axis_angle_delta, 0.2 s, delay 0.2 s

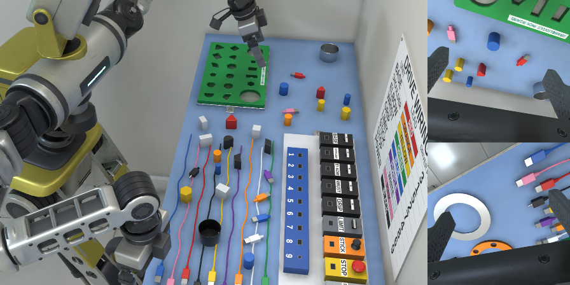R 380 -316 981, 0 0 -100, 0 100 0, 110. L 363 418 999, 34 14 -93, -34 94 2, 110. Base. Camera 680 -759 1800, -26 68 -69, 93 36 0

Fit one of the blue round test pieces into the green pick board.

right position: 0.0 0.0 0.0
left position: 1.9 -0.5 -0.7; rotation: 0.13 -0.98 0.13 6.2
base: 0.0 0.0 0.0
